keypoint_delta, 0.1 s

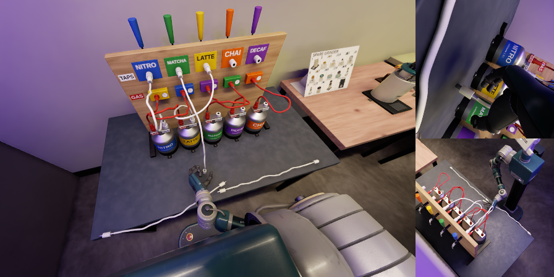R -19 654 247, 41 36 84, -91 12 40, 56, tips 16 11 124, 23 82 125, 6 82 125, -10 41 66, -21 39 59. Base. Head -16 56. Camera 721, 0 83 56, 100 0 0

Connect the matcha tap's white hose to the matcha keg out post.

R504466522503550468496553473t499500500i500500500m500500500r500500499l501500499 B500500500
